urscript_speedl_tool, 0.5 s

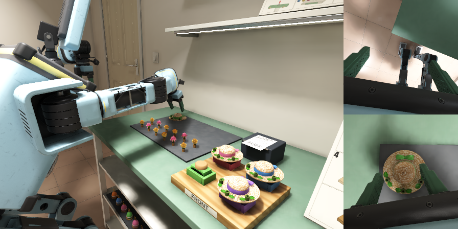R 32 337 1163, 27 90 34, 78 0 -63, 68. L -453 202 1072, 0 100 0, 73 0 -69, 110. Base. Camera 407, 0 31 95, 100 0 0

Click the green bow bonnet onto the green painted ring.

speedl(in_tool([-0.001, 0.000, 0.004, -0.03, 0.01, 0.04]), a=5) # right
rq_move(97) # right
speedl(in_tool([0.000, 0.000, 0.000, 0.00, 0.00, 0.00]), a=5) # left
rq_move(0) # left
set_base([0.000, 0.000, 0.000])
